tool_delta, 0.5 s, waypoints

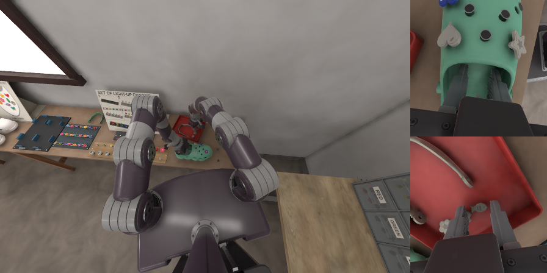R -62 862 549, 0 100 1, 73 0 69, 34. L -105 845 353, 42 91 -3, -8 0 -100, 30. Base. Head -13 61. Camera 897, 0 88 48, 100 0 0

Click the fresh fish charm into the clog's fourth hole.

R449559456500500524500 L500500501500500500500 B500500500
